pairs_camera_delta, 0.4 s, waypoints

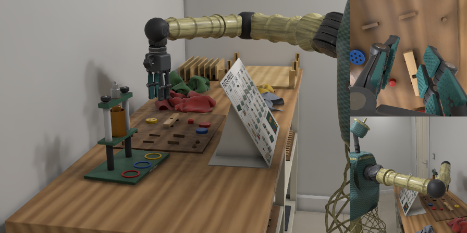R -57 -81 2079, 3 96 27, -70 -17 70, 38. Base. Camera 643, -4 -96 -27

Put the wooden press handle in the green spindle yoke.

position x=+36 y=+36 z=+105 rotation rx=-0.5 ry=-26.6 rz=-7.8 | base forward=+0 left=+0 turn_left=+0.0
